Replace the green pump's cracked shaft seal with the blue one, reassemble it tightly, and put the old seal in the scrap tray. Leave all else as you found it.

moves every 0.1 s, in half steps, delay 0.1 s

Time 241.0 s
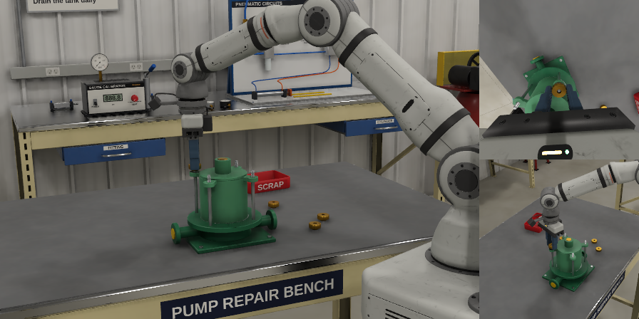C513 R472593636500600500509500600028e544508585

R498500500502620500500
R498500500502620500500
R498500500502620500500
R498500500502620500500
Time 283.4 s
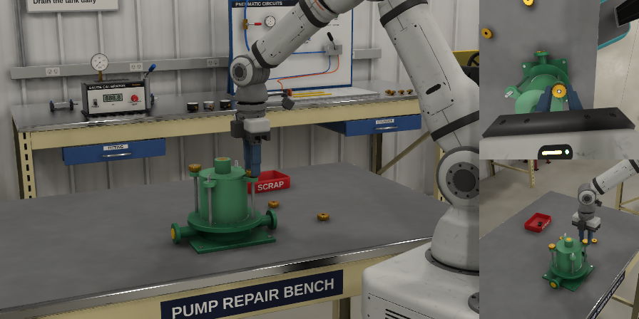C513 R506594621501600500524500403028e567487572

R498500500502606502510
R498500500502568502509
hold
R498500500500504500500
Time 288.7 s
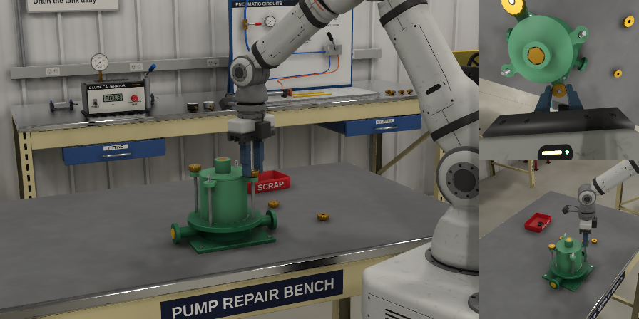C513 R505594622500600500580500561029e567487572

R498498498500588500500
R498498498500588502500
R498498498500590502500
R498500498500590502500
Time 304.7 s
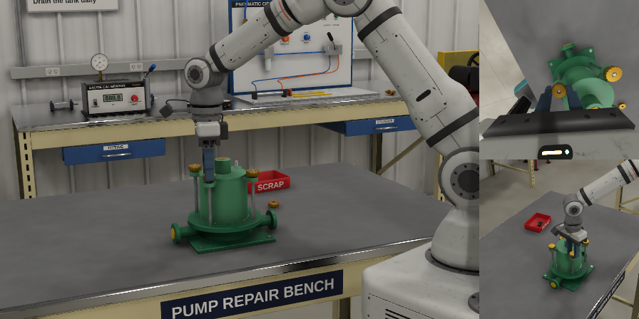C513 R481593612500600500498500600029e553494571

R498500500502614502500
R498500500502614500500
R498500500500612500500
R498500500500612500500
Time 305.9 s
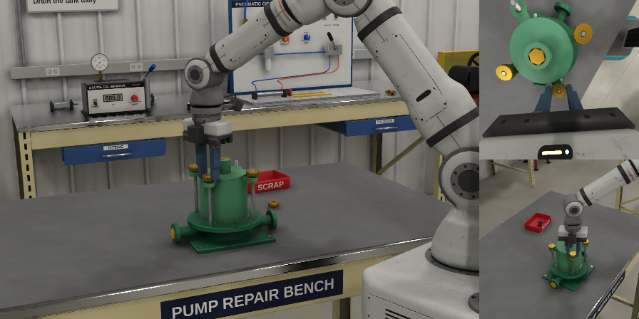C513 R481593612501600500564500424029e553494571

R498500500500614502500
R498500500500606500510
R498500500502566500508
R498500500502526500500
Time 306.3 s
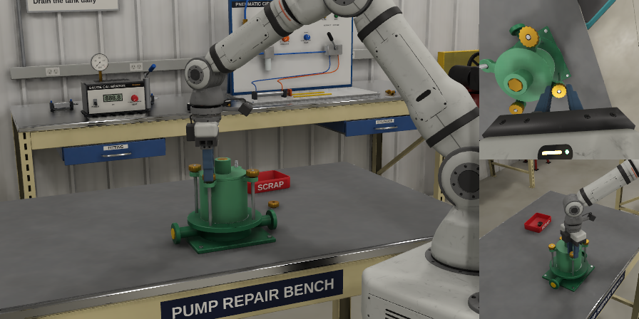C513 R481594612500600500489500401029e553494571

hold
R500500500500492500500
R500498500500448500500
R500498500500404500500
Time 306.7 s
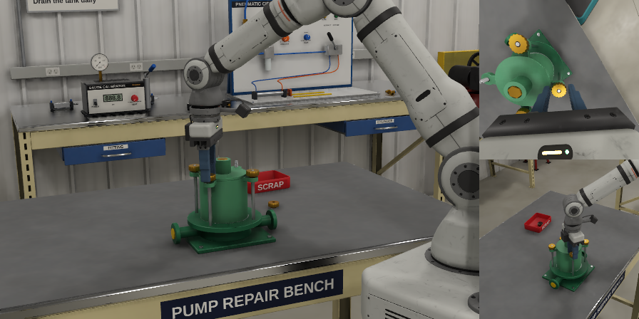C513 R481594612501600500480500402037e553494571

R500500500498382500500
R502500500498378500500
R500500500500378500500
R500498498500376500500
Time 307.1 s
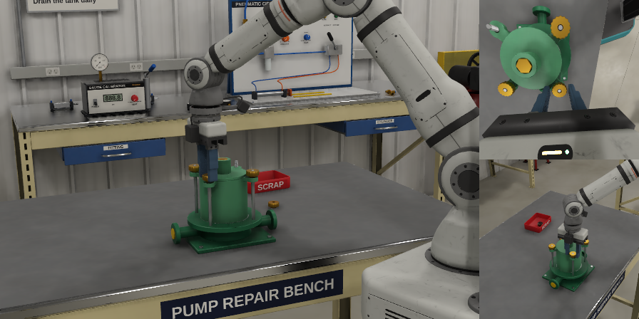C513 R481594612500600500554500416037e553494571

R500500498500376500500
R500500500500378500500
R502500500500378500500
R502498500500376498500
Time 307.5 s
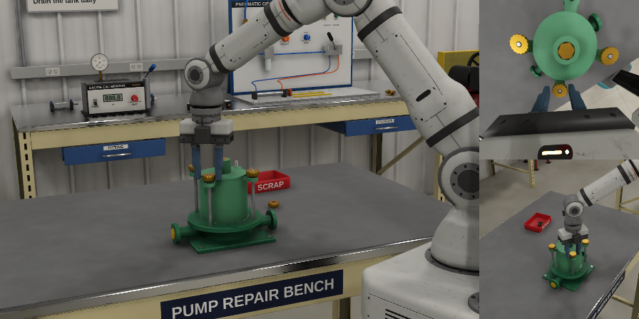C513 R481594612500600500599500489037e553494571

R500500500500376498500
R500500500500378498500
R500500500500378500500
R500498500500376500500
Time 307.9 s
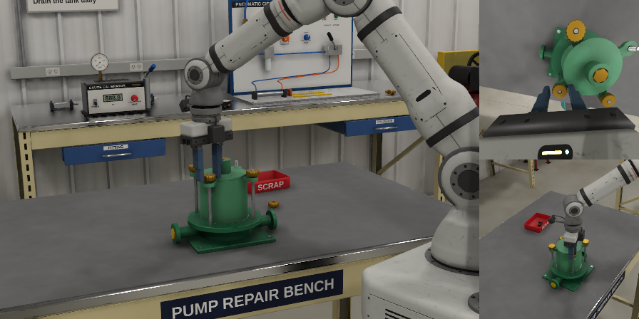C513 R481594612500600500563500578037e553494571

R500500500500376500500
R500500500500376498500
R500500500500378498500
R500498500500378500500
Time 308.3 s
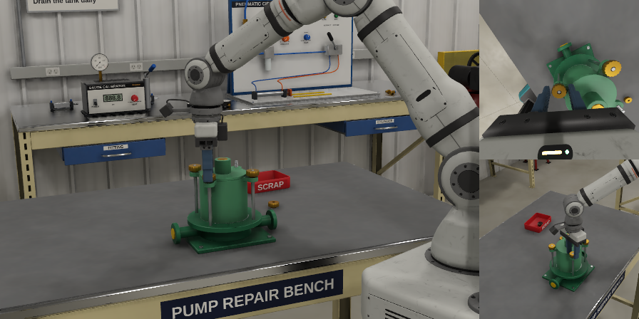C513 R481594612500600500489500599037e553494571

R500500500500376500500
R502500500500376500500
R500500500500378498500
R500498500500386500482
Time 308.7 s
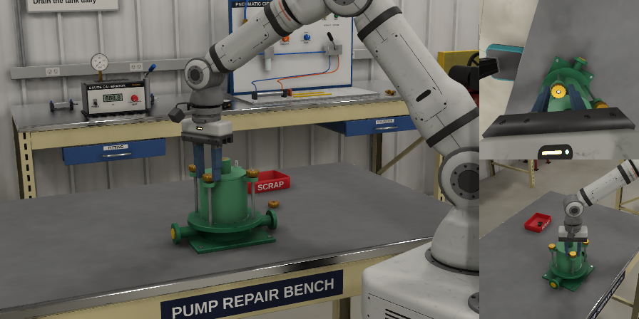C513 R481594612500600500415500553037e553494571

R500500498500426500500
R502500500500472500500
hold
hold
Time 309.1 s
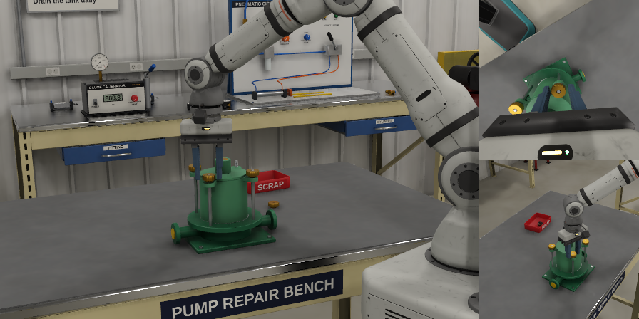C513 R481594612500600500400500501033e553494571

hold
hold
hold
R498500500500550500500
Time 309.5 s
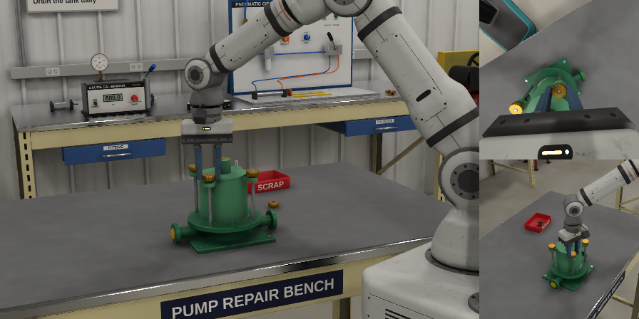C513 R481594612500600500400500502029e553494571

R498500500500598500500
R498500500500620500500
R498500500500624502500
R498500500500626502500
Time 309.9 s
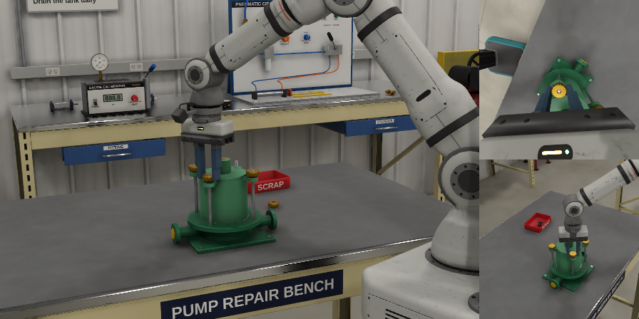C513 R481594612500600500430500572029e553494571

R498500500502624500500
R498500500502624500500
R498500500502624502500
R498500500502624502500
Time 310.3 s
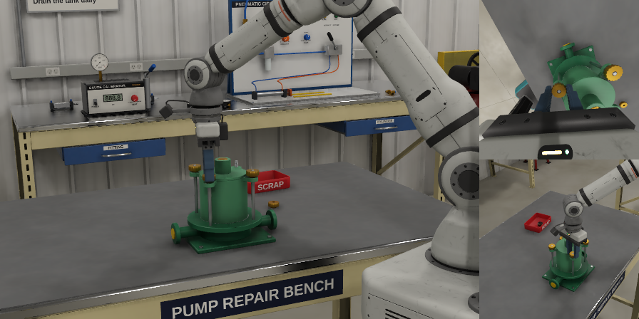C513 R481594612501600500502500600029e553494571

R498500500502622502500
R498500500502622500500
R498500500502624500500
R498500500502624500500
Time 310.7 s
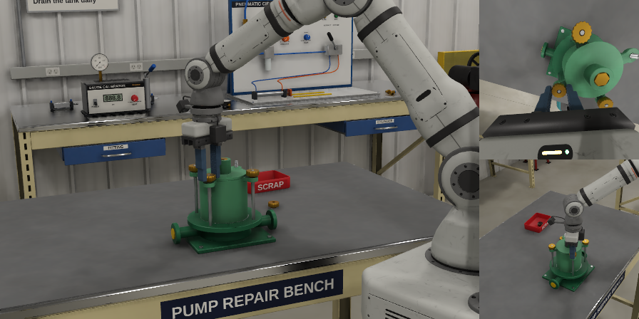C513 R481594612500600500585500552029e553494571

R498500500502624500500
R498500500502622500500
R498500500500622500500
R498500500500624500500
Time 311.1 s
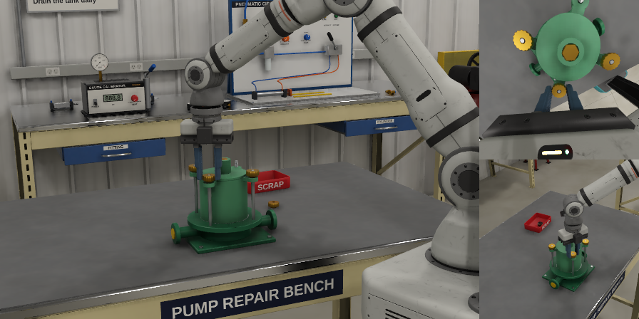C513 R481594612500600500597500477029e553494571

R498500500500624500500
R498500500500624500500
R498500500502622500500
R498500500502622500500
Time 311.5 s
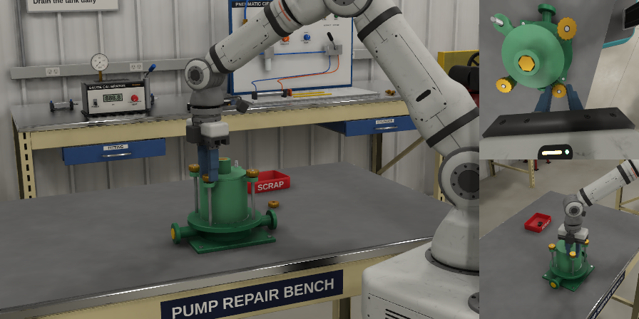C513 R481594612500600500533500406029e553494571

R498500500502616500510
R498500500502574502508
R498500500502528502500
hold
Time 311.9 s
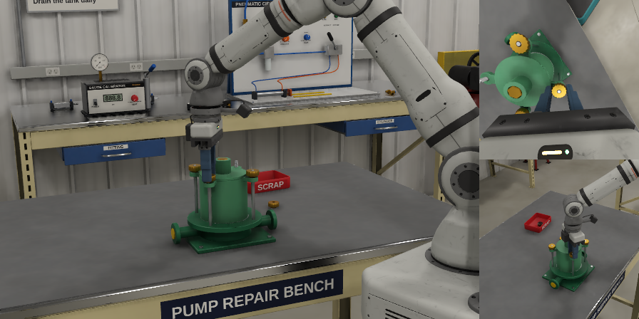C513 R481594612500600500478500402029e553494571

R498500500500500500500
hold
hold
hold
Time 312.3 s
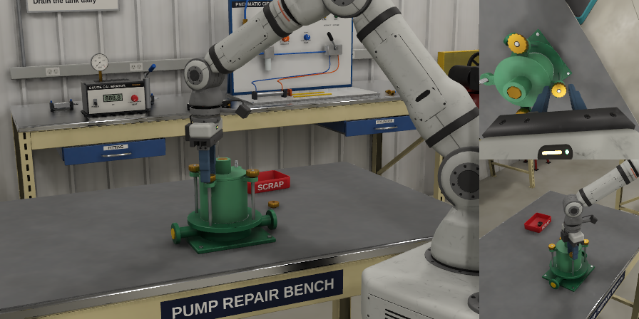C513 R481594612500600500478500402037e553494571

R502498500502492500500
R500498500500452500500
R500500498500410500500
R500500500500388500500
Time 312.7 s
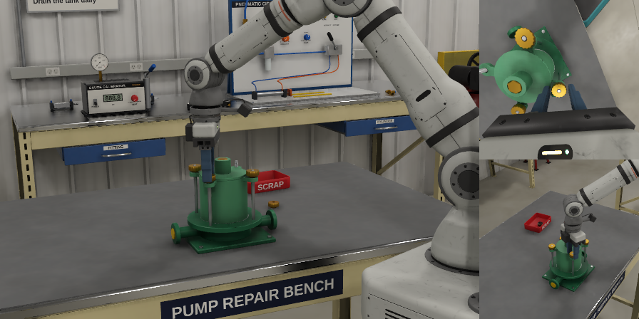C513 R481594612500600500511500401037e553494571

R500500500500382500500
R500498500500382500500
R502500500500382500500
R502500500500382498500
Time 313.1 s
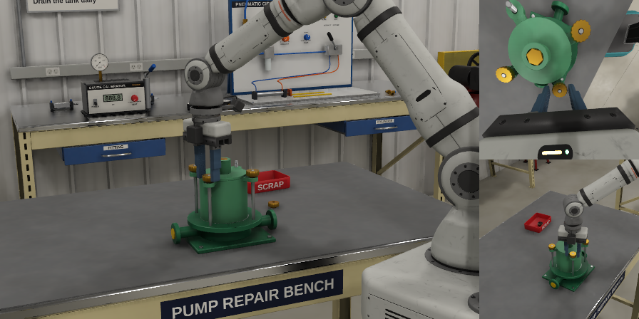C513 R481594612500600500582500443037e553494571

R500500500500382498500
R500500500500382500500
R500500500498382500500
R500498500500382500500
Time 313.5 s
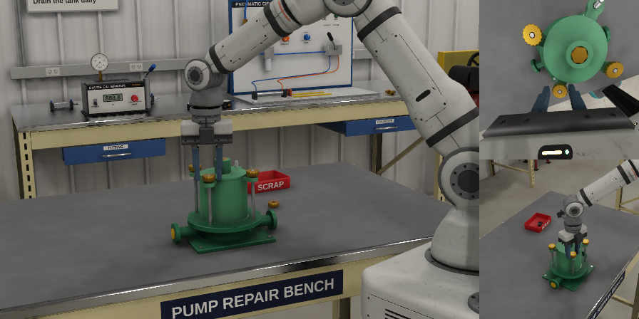C513 R481594612500600500599500514037e553494571

R500500500500382500500
R500500498500382498500
R502500498500382498500
R500498500500382500500
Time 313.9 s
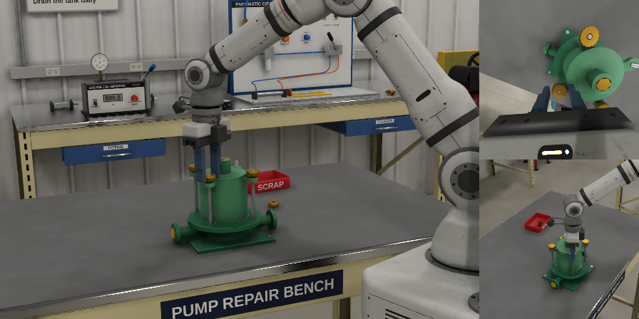C513 R481594612500600500554500584037e553494571

R500498500500382500500
R500500500500382500500
R500500500500382500500
R500500500500384500500
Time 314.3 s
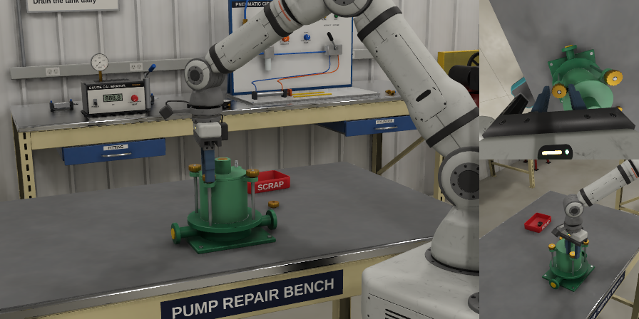C513 R481594612500600500461500592037e553494571

R500498500500384500500
R500500500500382498500
R500500500500382498500
R500500500500382500500
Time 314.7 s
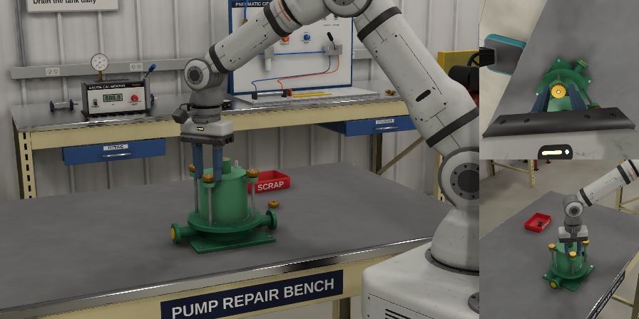C513 R481594612500600500409500542037e553494571

R500498500500390500481
R502498500500430500500
R500500500500472500500
hold
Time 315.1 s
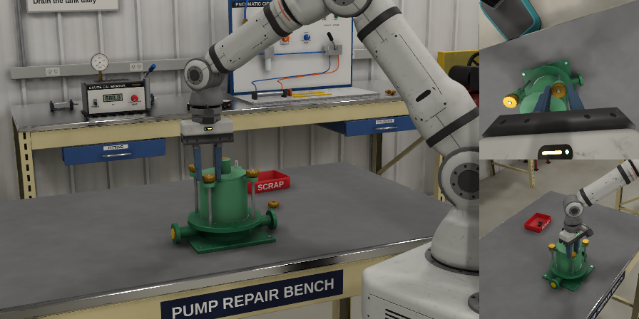C513 R481594612500600500402500480030e553494571

hold
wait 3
R498500500500548502500
R498500500500594502500
R498500500500614502500
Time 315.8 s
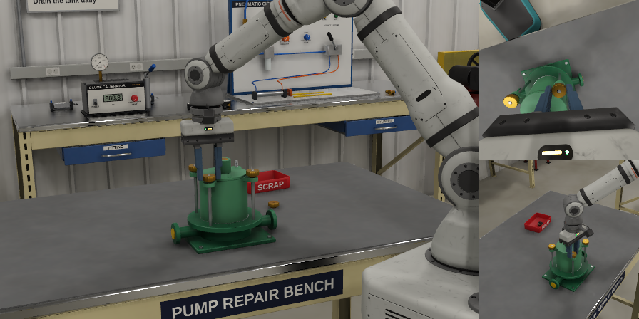C513 R481594612500600500400500491029e553494571

R498500500500616502500
R498500500500616502500
R498500500502614502500
R498500500502614502500
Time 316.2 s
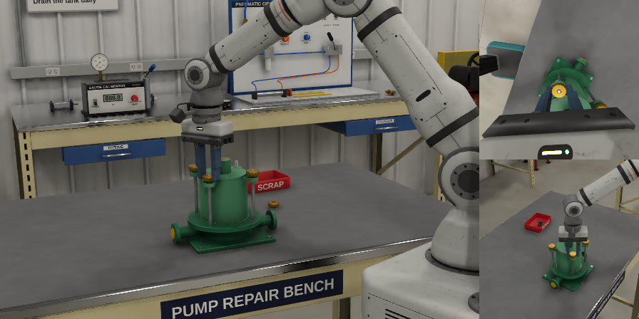C513 R481594612500600500426501568029e553494571

R498500500502616502500
R498500500500616502500
R498500500500614502500
R498500500502614500500
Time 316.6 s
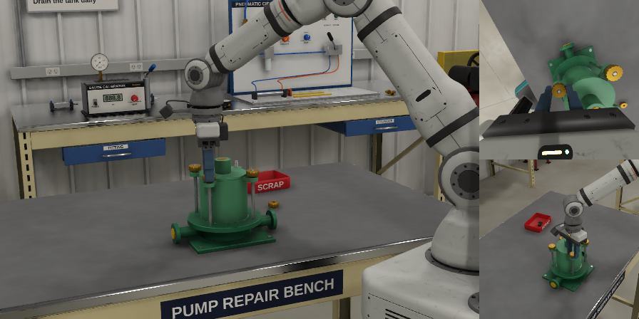C513 R481594612500600500501500600029e553494571

R498500500502614500500
R498500500502616500500
R498500500502616502500
R498500500502614502500
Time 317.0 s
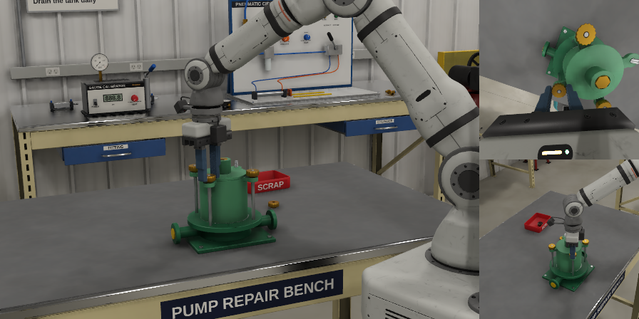C513 R481594612500600500581500559029e553494571

R498500500500612500500
R498500500500602500500
R498500500500590500500
R498500500502584500500
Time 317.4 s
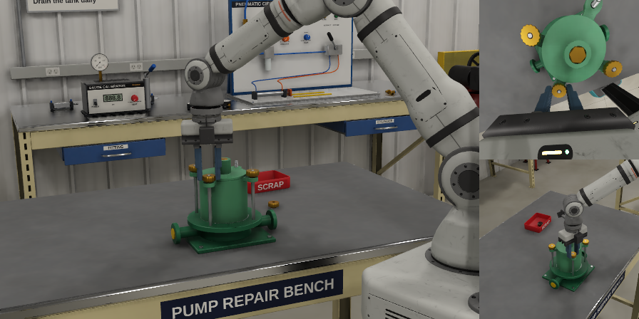C513 R481594612500600500599500486029e553494571

R498500500502582500500
R498500498500582502500
R498500500500584502500
R498500500500586500500
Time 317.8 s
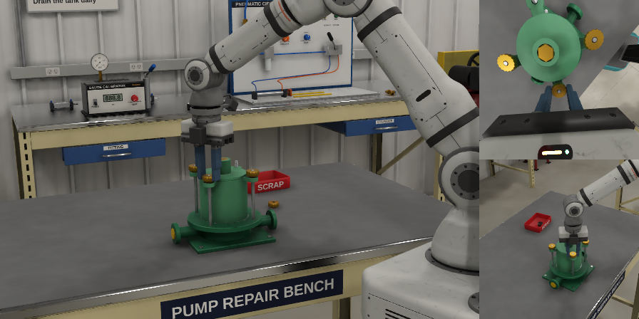C513 R481594612500600500579500439029e553494571

R498500500500588500500
R500500500500586500500
R500500502502578500500
R500500500500550500500
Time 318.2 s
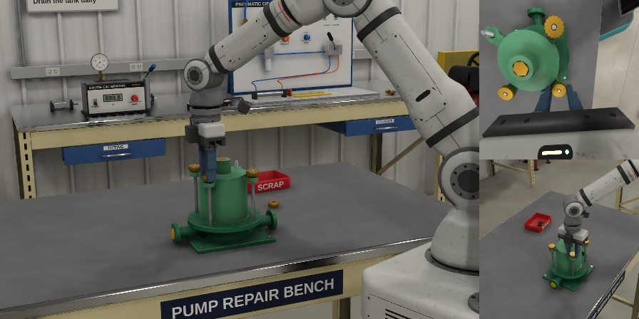C513 R481594612500600500524500403029e553494571

R500500500500524500500
hold
hold
R500500500500502500517
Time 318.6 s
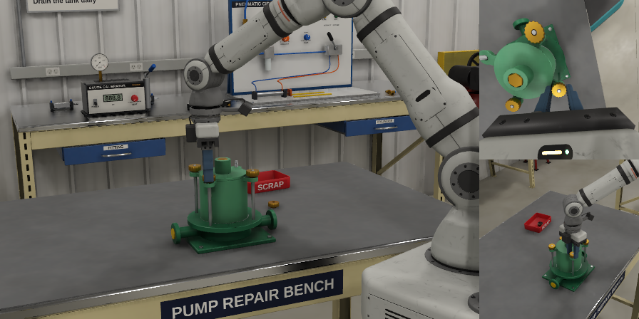C513 R481594612500600500508500400029e553494571

hold
hold
hold
hold
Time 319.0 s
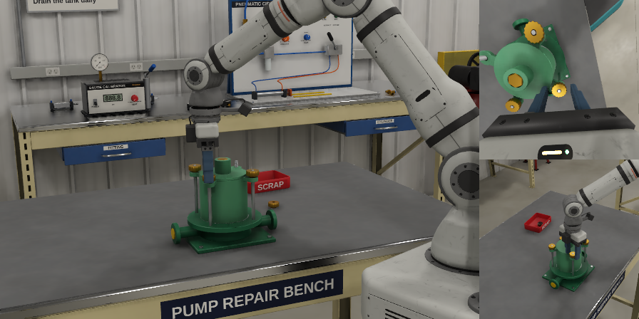C513 R481594612500600500508500400046e553494571

hold
R502496500500498500500
R502476500500494500500
R504456506500488500500
R517444529500466500500
R534448559500442500500
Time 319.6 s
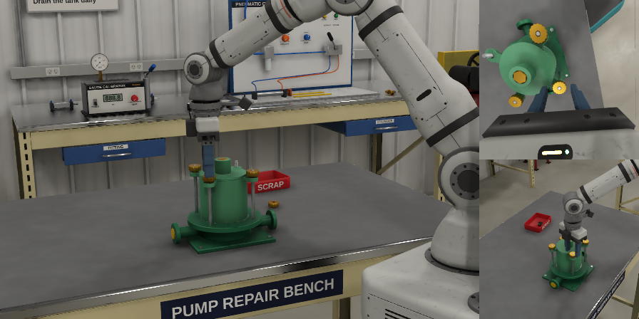C513 R481589612500600500512500401046e554493570

R549466586500434500500
R558488602500436500500
R560502608500436500500
R560510608500434500500
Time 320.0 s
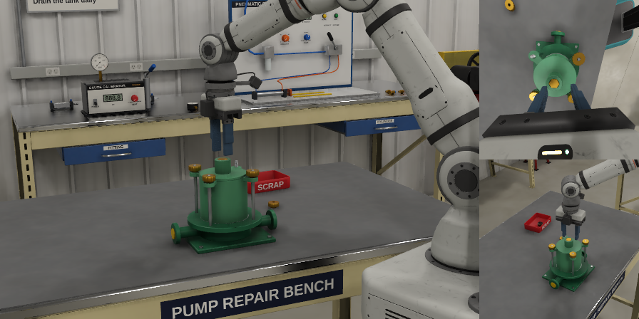C513 R490582629500600500553500415046e559492576

R560520606500432500500
R560530604500432498500
R556546600500432498500
R554558594502432500500
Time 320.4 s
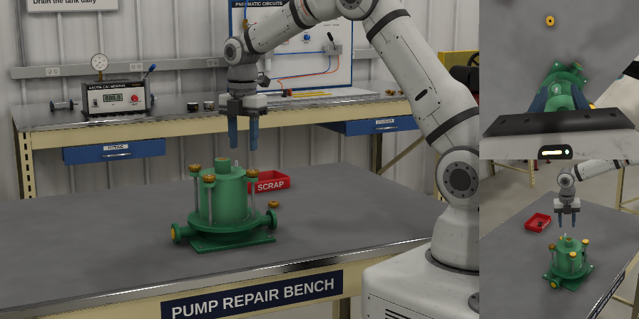C513 R502586651500600499586500450046e562497588

R550570588502434500500
R547578582500434500500
R545584578500434500500
R543588572502436500500
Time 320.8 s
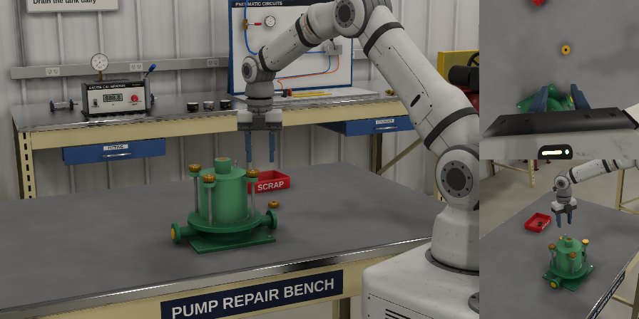C513 R512600671500600499600500496046e562506601

R534588561502438500500
R526586545500442500500
R515572525500458500500
R506552510502476500500
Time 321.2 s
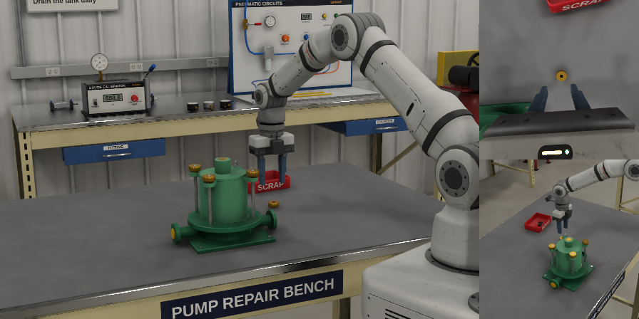C513 R519619684500600499592500540046e562519613

R502526500502488500500
hold
R500500500
hold
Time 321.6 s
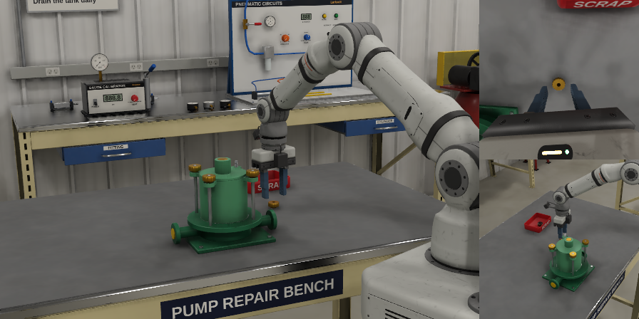C513 R520626685500600500586500551046e562523615

hold
R498512502
R496526504
R498532502
R500526500
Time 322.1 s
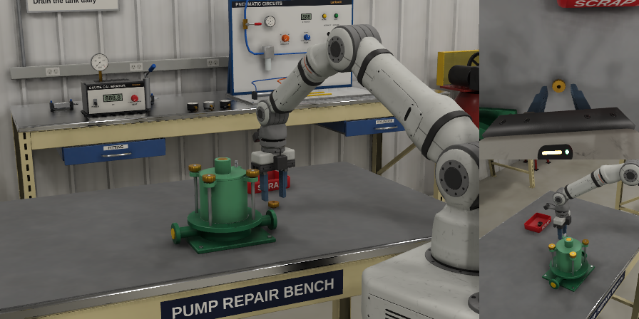C513 R520629686500600500586500550046e561524616

R500516498
R500506500
hold
R502498500500500500472
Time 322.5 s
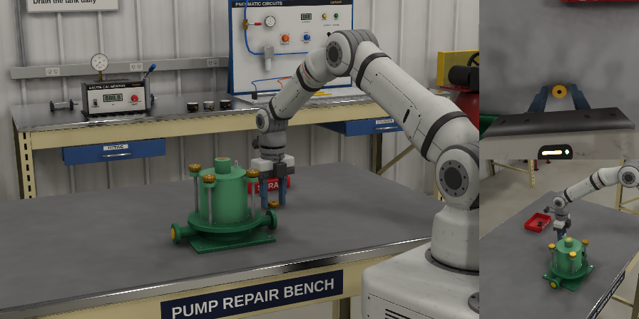C513 R519632686500600500586500550046e560526617

hold
hold
hold
hold
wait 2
